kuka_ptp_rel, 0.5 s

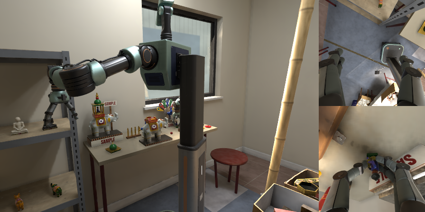R joints -3 48 49 50 -52 -53, 323 -693 34, 8 -19 -98, 92 40 0, 16, tips 0 -17 145, 12 17 147, -12 16 146. L joints 1 72 113 -107 97 -68, 406 448 339, 1 0 -100, 0 -100 0, 126, tips 0 75 145, 12 -74 147, -12 -74 147. Torso joints 887. Base. Camera -463 919 550, 52 -84 -17, -85 -52 -2

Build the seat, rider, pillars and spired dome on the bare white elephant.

R: PTP_REL {A1 -7.58, A2 5.24, A3 12.78, A4 2.81, A5 -3.81, A6 6.87}
R: GRIP(0.4)
L: PTP_REL {A1 -0.17, A2 0.25, A3 0.01, A4 0.18, A5 -0.26, A6 0.03}
